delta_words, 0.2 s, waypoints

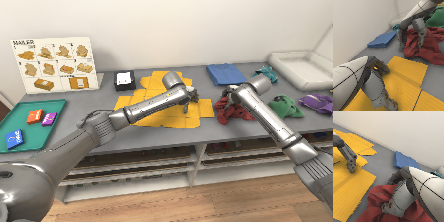R 313 559 600, -17 98 2, 7 -1 100, 47, tips 13 19 134, 24 82 135, 6 82 135, -11 77 131. L 135 571 593, 18 98 -9, -55 2 -84, 84, tips 10 0 133, 25 -101 136, 7 -101 134, -12 -102 131. Base. Head 9 46. Camera 590, 0 72 70, 100 0 0

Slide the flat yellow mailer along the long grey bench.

R down 1 away 1 tipaway 0 close 1t500500500i500499500m501500500r500504500 L left 1 down 11 near 1 tipnear 1 close 1t500498501i500500500m500499501r500500500
